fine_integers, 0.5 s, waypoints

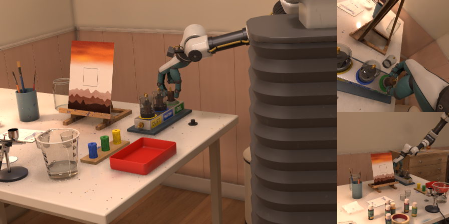R 390 -524 809, 0 0 -100, 82 -57 0, 30, tips 14 25 124, 23 69 125, 6 70 125, -10 40 66, -22 39 59. Base. Camera 205 1306 1338, 10 -95 -31, -99 -9 -6
39016,-52378,80917,-27837,-14508,60,2976,1443,2472,12450,2340,6939,12545,578,6958,12537,-978,4050,6597,-2164,3861,5917,0,0,0

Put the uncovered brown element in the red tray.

39017,-52376,80957,-27850,-14506,47,450,1508,3379,12455,2343,6076,12551,659,6092,12545,-978,4050,6609,-2139,3868,5898,0,-6,1
